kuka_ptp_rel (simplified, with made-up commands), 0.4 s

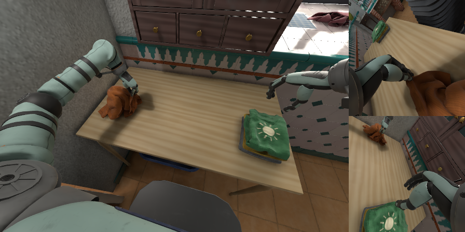R joints 75 86 -49 126 112 -72 42, 436 -197 1090, 0 1 -100, 76 65 0, 41, tips 13 12 104, 17 66 105, 3 66 105. L joints 52 61 -33 75 132 -112 -42, 514 359 924, 3 22 -98, 11 97 22, 0, tips 11 -39 105, 19 -44 106, 4 -41 107. Torso joints 252. Base. Head 15 48. Camera 128 21 1368, 55 17 -81, 26 -97 -3

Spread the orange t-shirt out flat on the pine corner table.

R: GRIP(41.2)
L: PTP_REL {A1 1.51, A2 2.24, A3 0.66, A4 2.40, A5 4.12, A6 1.66, A7 6.73}
